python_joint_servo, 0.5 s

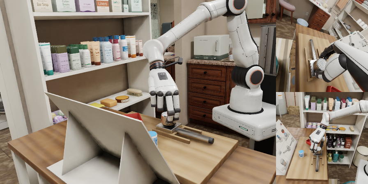R joints 8 12 108 21 73 -126, 549 51 91, 2 -1 -100, 25 97 0, 51, tips 24 29 177, 33 101 178, 9 101 178, -14 61 79, -31 59 72. Torso joints 432. Base. Camera 982 779 446, -37 -88 -28, -91 40 -6
arm.servo_j([0.147, 0.208, 1.889, 0.372, 1.274, -2.192])
arm.gripper.move(0.051)
arm.move_thumb(0.024, 0.029, 0.177)
arm.move_index(0.033, 0.101, 0.178)
arm.move_middle(0.009, 0.101, 0.178)
arm.move_ring(-0.014, 0.061, 0.079)
arm.move_little(-0.031, 0.059, 0.072)
torso.move(0.432)
base.move(0.000, 0.000, 0.000)

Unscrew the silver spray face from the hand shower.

arm.servo_j([0.068, 0.475, 1.517, -0.114, 1.902, -2.912])
arm.gripper.move(0.037)
arm.move_thumb(0.024, 0.032, 0.176)
arm.move_index(0.034, 0.099, 0.178)
arm.move_middle(0.009, 0.100, 0.178)
arm.move_ring(-0.015, 0.061, 0.079)
